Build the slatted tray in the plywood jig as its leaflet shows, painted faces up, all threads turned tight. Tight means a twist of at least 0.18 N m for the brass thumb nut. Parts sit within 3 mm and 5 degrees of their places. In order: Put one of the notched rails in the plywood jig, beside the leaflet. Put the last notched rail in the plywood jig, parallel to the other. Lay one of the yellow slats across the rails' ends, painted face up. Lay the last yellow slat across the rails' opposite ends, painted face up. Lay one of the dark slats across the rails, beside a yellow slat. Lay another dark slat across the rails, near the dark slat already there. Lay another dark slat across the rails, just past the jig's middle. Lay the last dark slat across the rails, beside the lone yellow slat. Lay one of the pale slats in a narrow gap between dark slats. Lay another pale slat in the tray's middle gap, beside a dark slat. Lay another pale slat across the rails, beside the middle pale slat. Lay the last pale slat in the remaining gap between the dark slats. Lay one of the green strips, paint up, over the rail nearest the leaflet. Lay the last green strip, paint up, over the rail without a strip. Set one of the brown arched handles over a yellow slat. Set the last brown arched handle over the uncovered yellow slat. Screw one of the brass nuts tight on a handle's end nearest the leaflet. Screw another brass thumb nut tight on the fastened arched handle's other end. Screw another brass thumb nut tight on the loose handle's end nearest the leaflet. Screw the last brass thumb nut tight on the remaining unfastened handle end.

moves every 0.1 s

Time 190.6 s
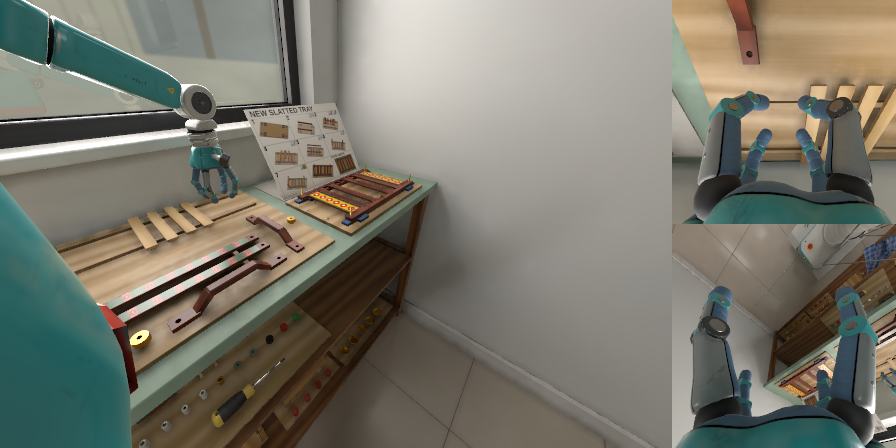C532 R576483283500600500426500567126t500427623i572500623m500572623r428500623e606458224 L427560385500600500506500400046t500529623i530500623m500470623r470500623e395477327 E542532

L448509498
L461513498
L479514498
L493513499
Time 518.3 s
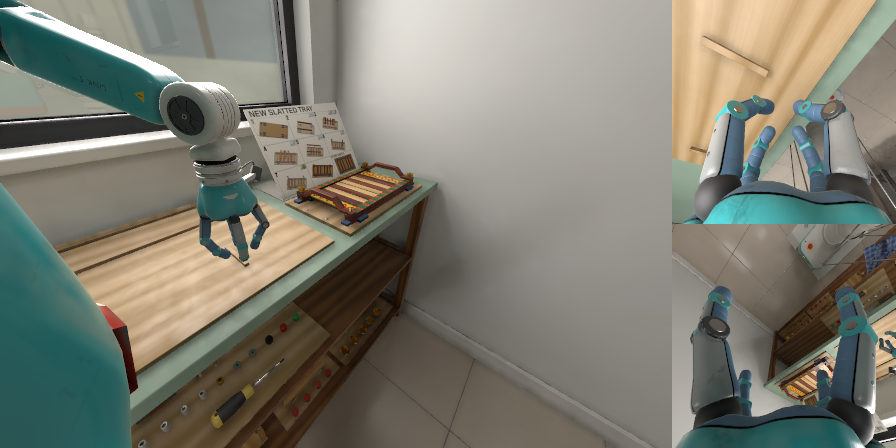C532 R576484283500600500426500567126t500427623i572500623m500572623r428500623e605458223 L461560327500600500585500552033t500523623i523500623m500476623r477500623e394478326 E542532

B433500500
B432500500
B433500500
B436500500
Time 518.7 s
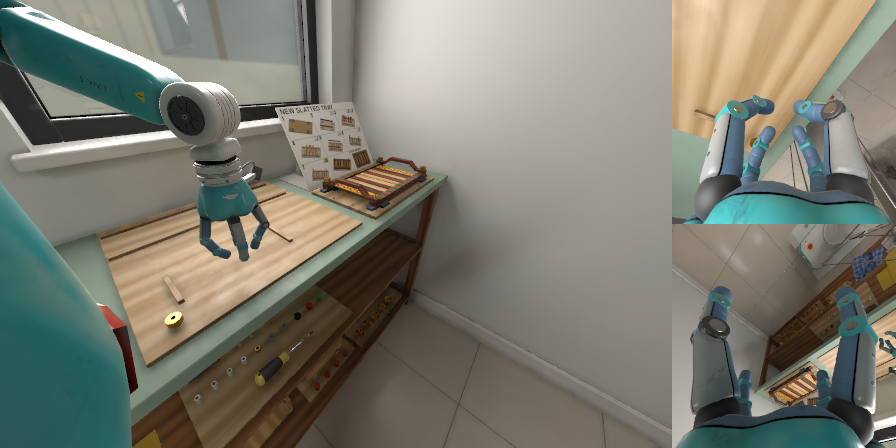C532 R576483283500600500426500567126t500427623i572500623m500572623r428500623e606458224 L461560327500600500585500552033t500523623i523500623m500476623r477500623e395478326 E542532

B441500500
B447500500
B456500500
B466500500
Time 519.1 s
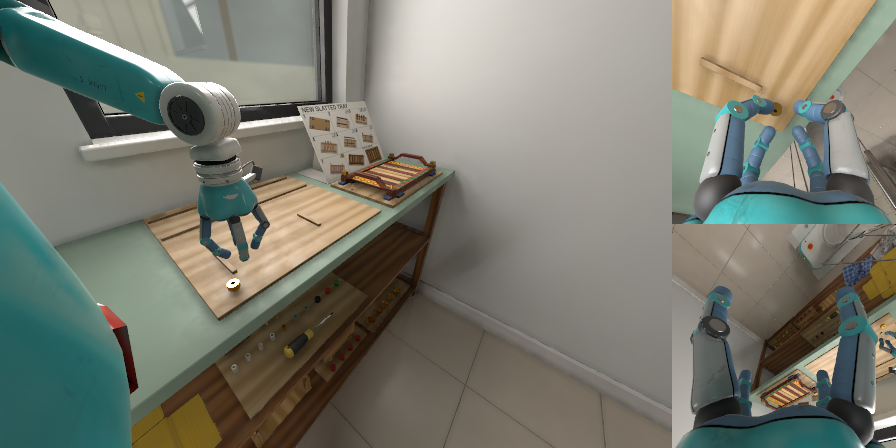C532 R576483283501600500426500567126t500427623i572500623m500572623r428500623e606458224 L461560327500600500586500552033t500523623i523500623m500476623r477500623e395478327 E542532

B476500500
B487500500
hold
hold
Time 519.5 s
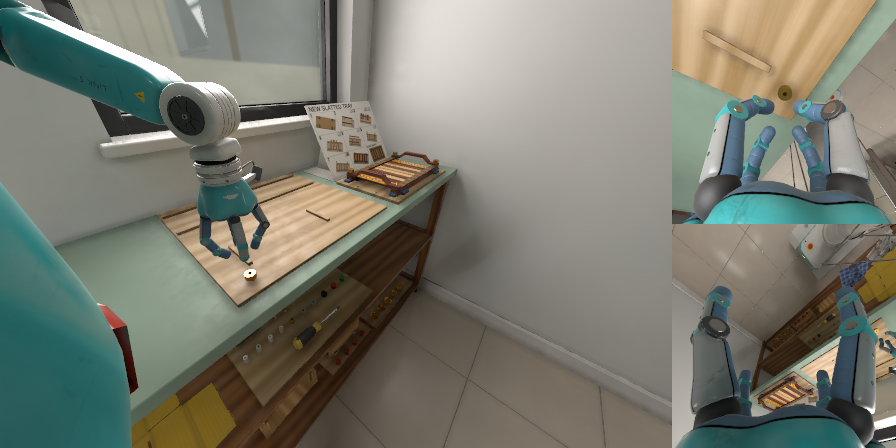C532 R576483283501600500426500567126t500427623i572500623m500572623r428500623e606458224 L461560327500600500586500552033t500523623i523500623m500476623r477500623e395478326 E542532

hold
hold
hold
hold
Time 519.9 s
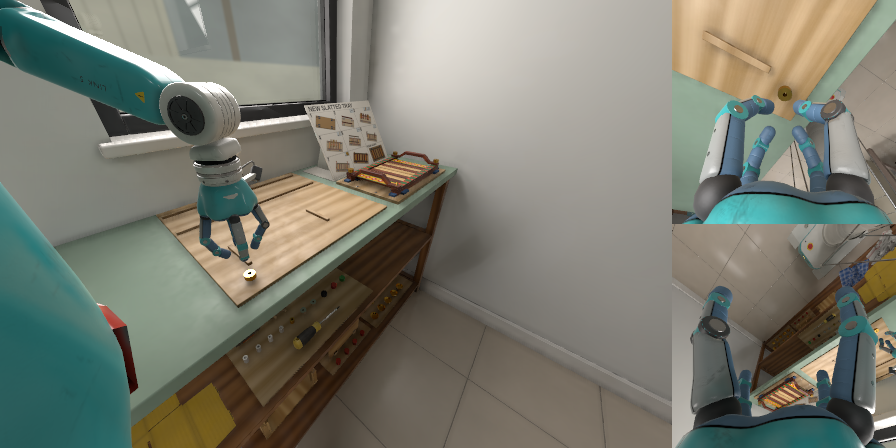C532 R576483283500600500426500567126t500427623i572500623m500572623r428500623e606458224 L461560327500600500585500552033t500523623i523500623m500476623r477500623e395478326 E542532

Lt500501500i501500500r499500500
L501502500t500505500i504500500m500496500r495500500
L501506501500499500500
L500513501
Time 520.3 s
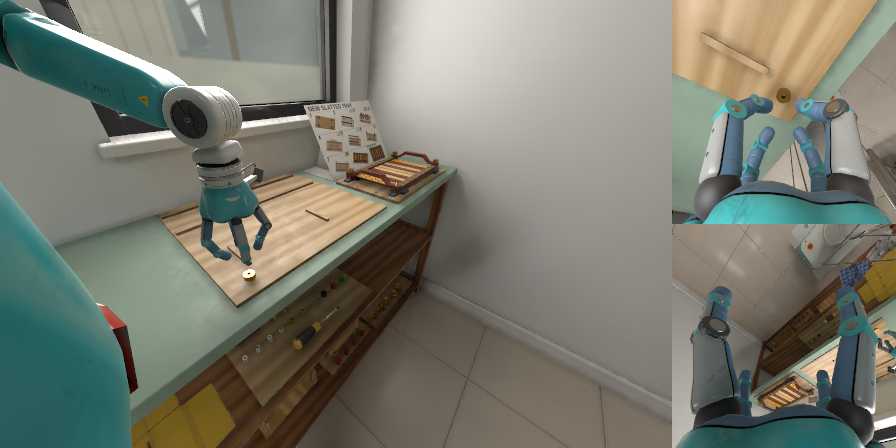C532 R576483283500600500426500567126t500427623i572500623m500572623r428500623e606458224 L462561327500600500585500552039t500526623i526500623m500474623r474500623e395480326 E542532

L499517500
L500516499i501500500
L500510499
L499504499
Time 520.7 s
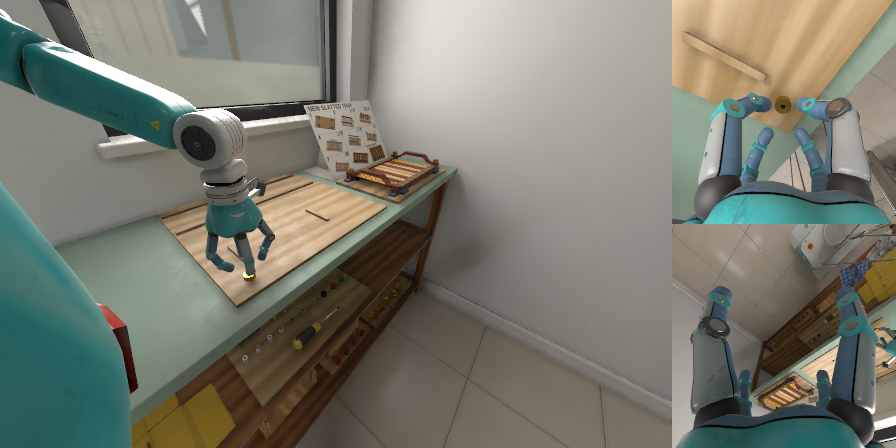C532 R576483283500600500426500567126t500427623i572500623m500572623r428500623e606458224 L462568327500600500585500553041t500528623i527500623m500473623r472500623e396485326 E542532

hold
hold
L500499499
hold
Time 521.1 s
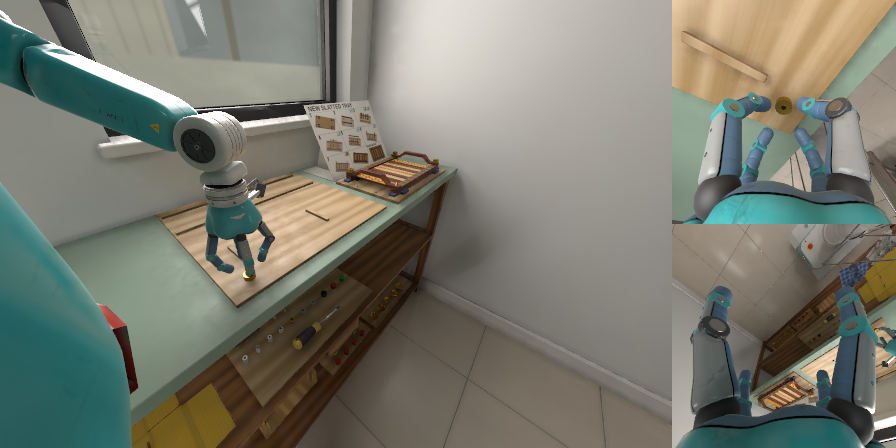C532 R576483283500600500426500567126t500427623i572500623m500572623r428500623e606458224 L462568327500600500585500553041t500528623i528500623m500473623r472500623e396485326 E542532

L500501499
L499503499
L499507499
L499511499
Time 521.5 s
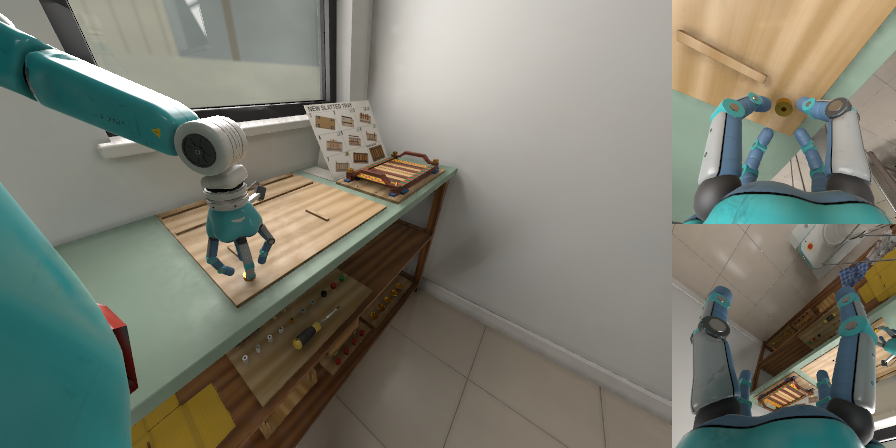C532 R576483283500600500426500567126t500427623i572500623m500572623r428500623e606458224 L462570327500600500585500553041t500528623i528500623m500473623r472500623e396486326 E542532

L499513499
L499513499
L500509499
L499505499
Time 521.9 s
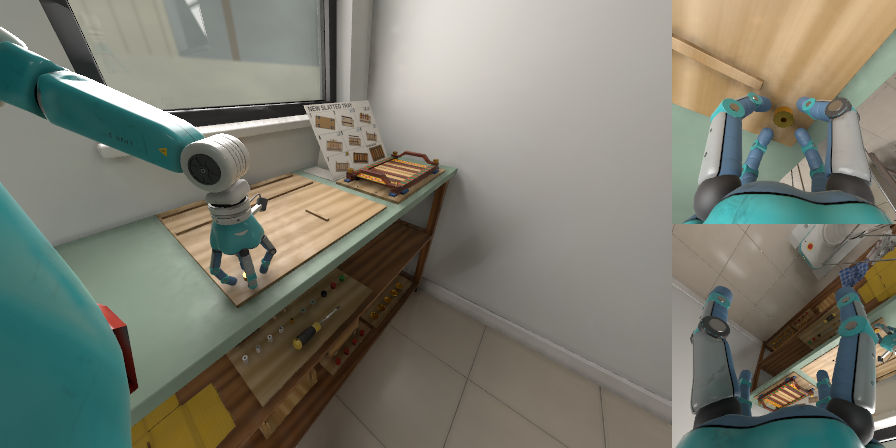C532 R576483283500600500426500567126t500427623i572500623m500572623r428500623e606458224 L462576327500600500585500553042t500528623i528500623m500473623r472500623e396490325 E542532

hold
L500500500
L500499500
hold
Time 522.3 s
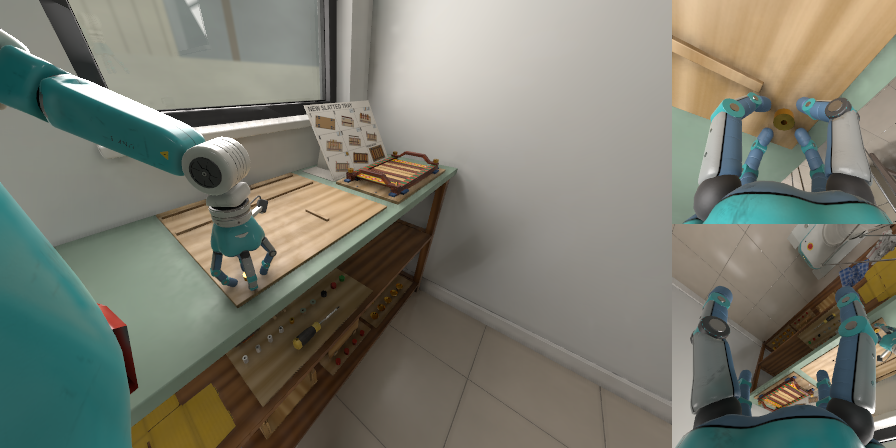C532 R576483283500600500426500567126t500427623i572500623m500572623r428500623e606458224 L461577327500600500585500553041t500527623i527500623m500473623r472500623e396491325 E542532

hold
hold
hold
L499499499
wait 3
Lt500495500i496500500m500505500r504500500
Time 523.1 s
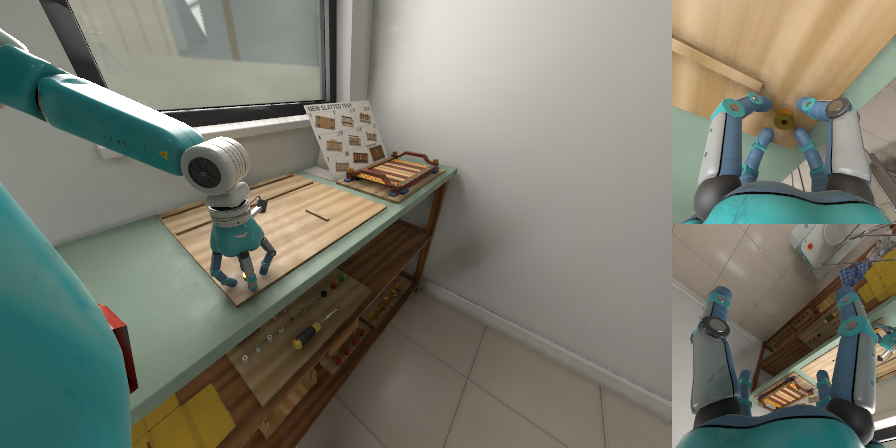C532 R576483283500600500426500567126t500427623i572500623m500572623r428500623e606458224 L461576327500600500585500553042t500528623i527500623m500473623r472500623e396491325 E542532

hold
Lt500495500i496500500m500505500r504500500
Lt500495500i496500500m500505500r504500500
Lt500495500i496500500m500505500r504500500
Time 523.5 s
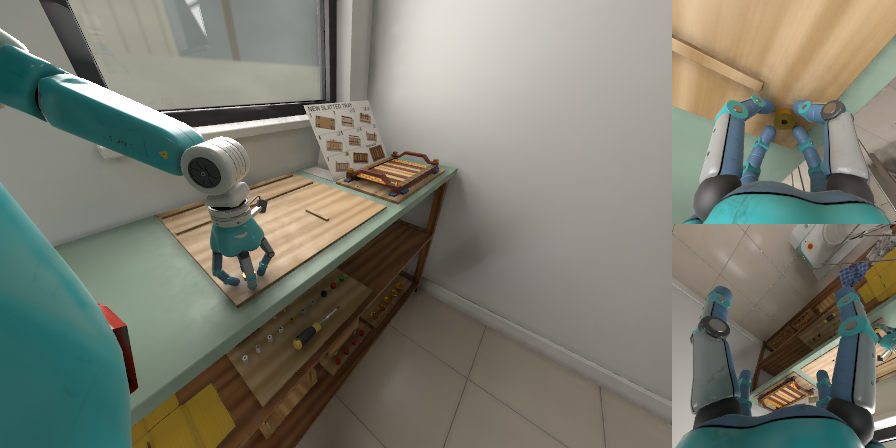C532 R576483283500600500426500567126t500427623i572500623m500572623r428500623e606458224 L461576327500600500585500553030t500522623i523500623m500478623r477500623e396491325 E542532

Lt500495500i496500500m500505500r504500500
Lt500495500i495500500m500505500r505500500
Lt500495500i495500500m500506500r505500500
Lt500495500i495500500m500506500r505500500
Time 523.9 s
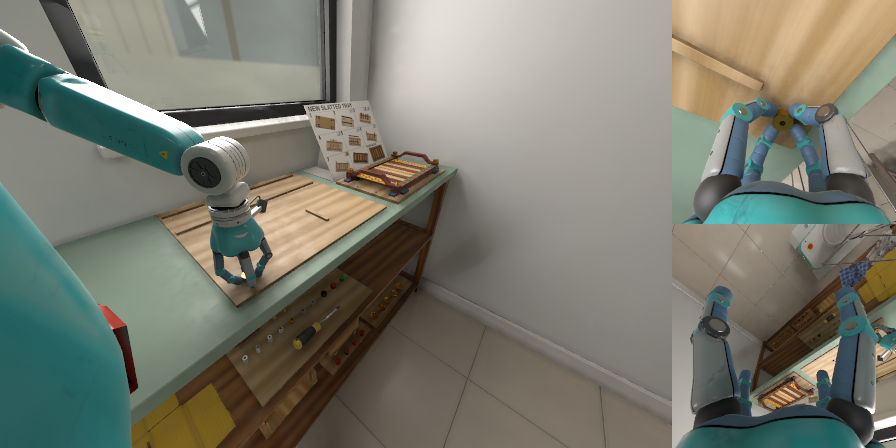C532 R576483283500600500426500567126t500427623i572500623m500572623r428500623e606458224 L461576327500600500585500553020t500516623i519500623m500483624r482500623e396491325 E542532

Lt500500499i500500499m500501500r505500500
Lt500501499i501500500m500500499r505500500
Lr503500500
Lt500492497i490500496m500511495r507500496
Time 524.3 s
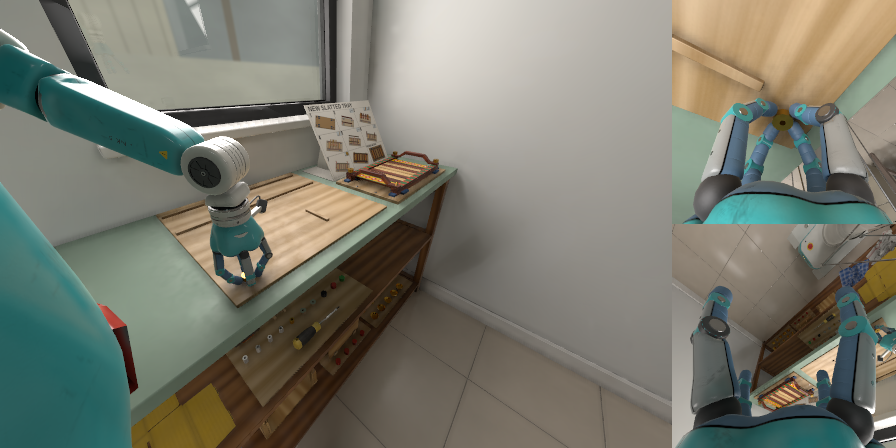C532 R576483283500600500426500567126t500427623i572500623m500572623r428500623e606458224 L461576327500600500585500553021t500517623i519500623m500483624r485500624e396491325 E542532

Lt500485494i481500491m500520490r516500491
Lt500484493i479500489m500523488r519500489
Lr518500489
L500497499t500485492i479500489m500523487r519500488
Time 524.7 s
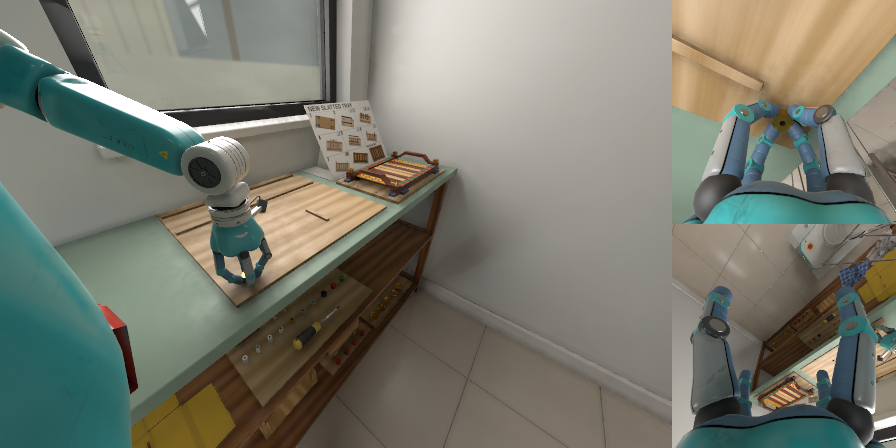C532 R576483283500600500426500567126t500427623i572500623m500572623r428500623e606458224 L461576327500600500585500553016t500515623i517500623m500485623r487500623e396491325 E542532

L500492499t500484491i479500488
L501483501501498499500i478500488r519500488
L502472503501496500500m500524486r520500488
L509467509500486500500
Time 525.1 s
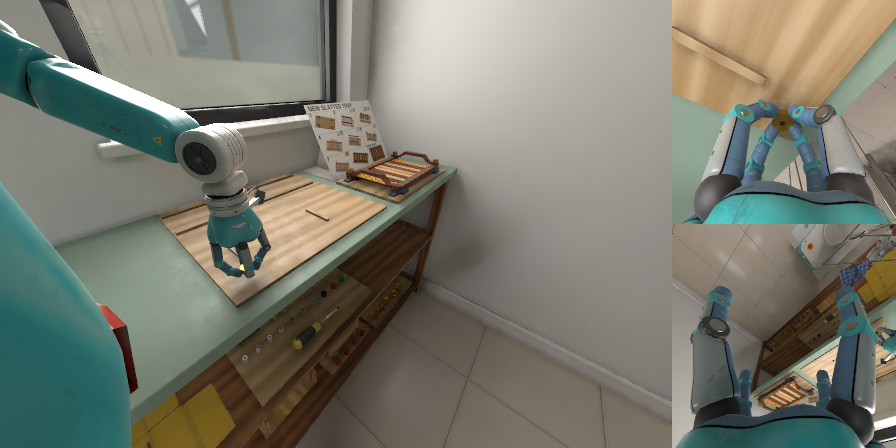C532 R576483283500600500426500567126t500427623i572500623m500572623r428500623e606458224 L462570327500600501584500555016t500515623i517500623m500485623r487500622e396487326 E542532

L518468519500472500500
L526475526500460500500
L529484528500455500500
L530491529500453500500
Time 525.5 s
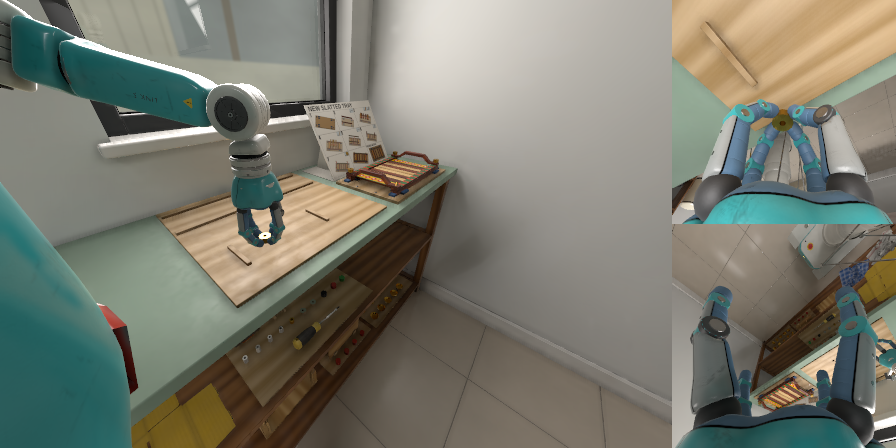C532 R576483283500600500426500567126t500427623i572500623m500572623r428500623e606458224 L472560337500600500545500590016t500515623i517500623m500485623r487500622e401488329 E542532

L530496530500452500500e529520511
L530498530501452501500e532519511
L530499530501452501500
L530500529501452500500
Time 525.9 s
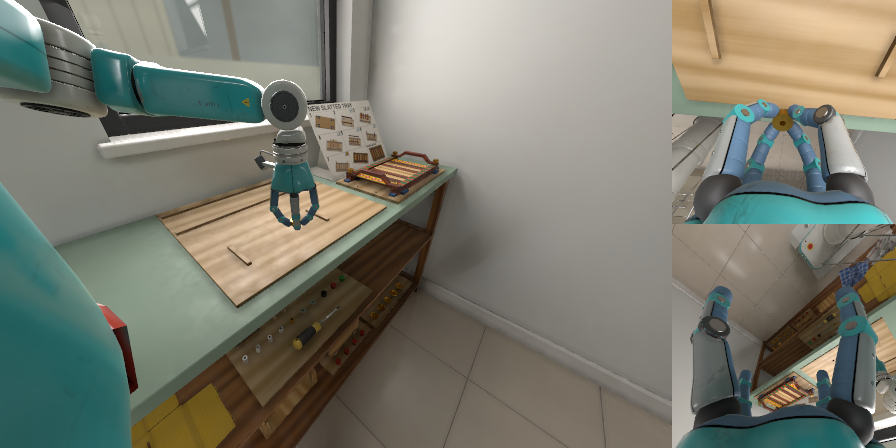C532 R576483283500600500426500567126t500427623i572500623m500572623r428500623e606458224 L485559350499600500475500597016t500515623i517500623m500485623r487500622e415497334 E542532

L530499529501452500500
L530499530501452500500t500483490m499524485r519500488
L530499530501453500500
L529499529501454500500
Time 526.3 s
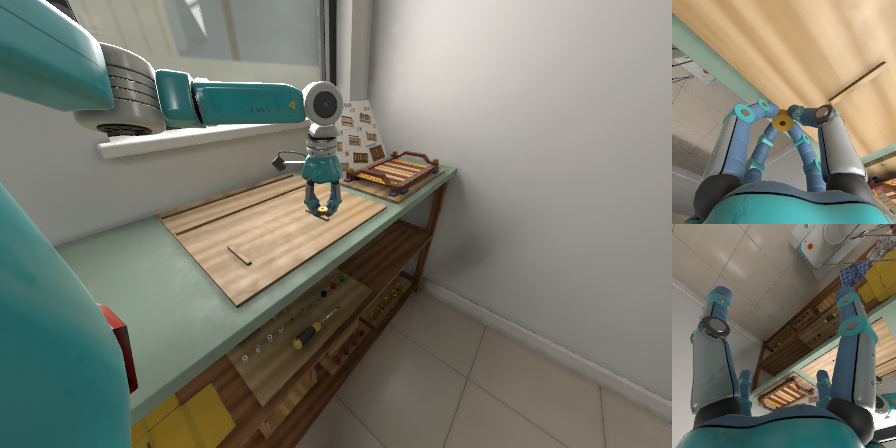C532 R576483283500600500426500567126t500427623i572500623m500572623r428500623e606458224 L498559363500600500418500558016t500515623i517500623m500485623r487500622e431503336 E542532

L528498528501455501500
L525498524501460500500
L520499519501467500500
L514499514501476500500
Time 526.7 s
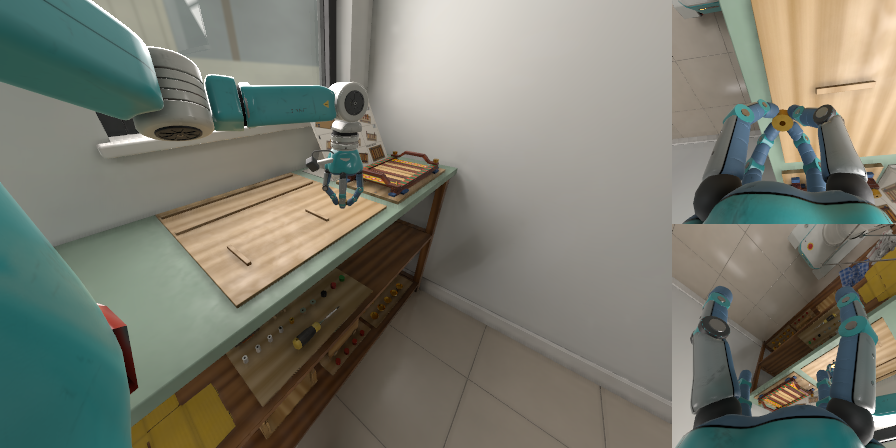C532 R576483283500600500426500567126t500427623i572500623m500572623r428500623e606458224 L509559374499600499400499502016t500515623i517500623m500485623r487500622e447504337 E542532

L509498509501484500500
L504498505501491500500m499525485r519499489
L501499501m499525485
Lm499525485
